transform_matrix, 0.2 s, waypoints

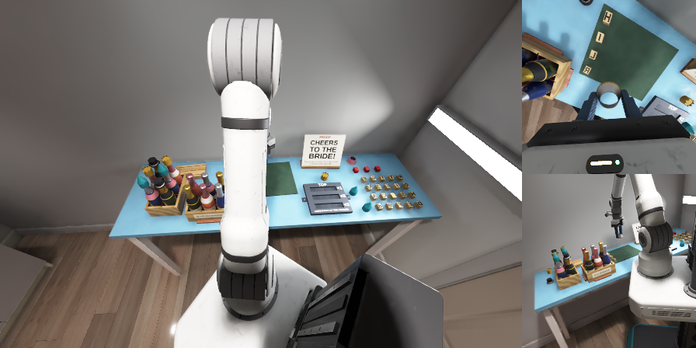R 279 -394 189, 0 -1 -100, -35 -94 1, 44. Base. Head -57 49. Camera -34 85 765, 36 -55 -75, -84 -55 0
matrix: 0.937 -0.348 -0.004 0.279 -0.348 -0.937 -0.007 -0.394 -0.001 0.008 -1.000 0.189; gripper: 0.044
base: 0.000 0.000 0.000
head: -0.994 0.849

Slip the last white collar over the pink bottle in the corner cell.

matrix: 0.952 -0.307 0.004 0.320 -0.307 -0.952 -0.003 -0.349 0.004 0.001 -1.000 0.214
head: -0.991 0.848
